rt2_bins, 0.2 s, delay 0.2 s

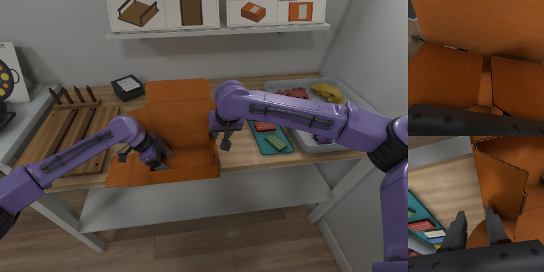R 574 -124 946, 38 0 -92, 3 100 1, 33. L 557 65 840, 0 -49 -87, 100 1 0, 76. Base. Head -7 46. Camera 125 -11 1404, 70 -8 -71, -12 -99 0

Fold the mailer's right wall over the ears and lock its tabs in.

0 129 129 120 127 128 129 128 128 128 128 128 128 128 50 128 128 128 128 128
